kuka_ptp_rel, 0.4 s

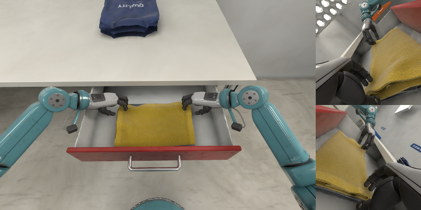R joints 29 28 -19 103 65 -65 -47, 516 -134 711, 17 21 -96, 36 90 26, 36, tips 15 22 125, 21 73 126, 4 73 126. L joints 30 39 -27 105 72 -55 -44, 512 156 712, 18 -20 -96, -38 89 -26, 36, tips 15 -21 125, 21 -72 125, 4 -72 125. Torso joints 179. Base. Head 0 56. Camera 197 0 1219, 56 0 -83, 0 -100 0

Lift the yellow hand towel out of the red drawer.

R: PTP_REL {A1 -0.48, A2 1.17, A3 0.92, A4 1.88, A5 0.45, A6 -0.58, A7 1.28}
R: GRIP(44.0)
R: SET_thumb({thumb_x -0.1, thumb_y -4.6, thumb_z 0.0})
R: SET_index({index_x 0.0, index_y 4.6, index_z 0.2})
R: SET_middle({middle_x 0.0, middle_y 4.7, middle_z 0.0})
L: PTP_REL {A1 -0.47, A2 1.32, A3 0.98, A4 1.50, A5 0.47, A6 -0.28, A7 1.07}
L: GRIP(43.4)
L: SET_thumb({thumb_x 0.9, thumb_y 3.9, thumb_z 0.0})
L: SET_index({index_x 0.0, index_y -4.4, index_z 0.1})
L: SET_middle({middle_x 0.0, middle_y -4.5, middle_z 0.0})
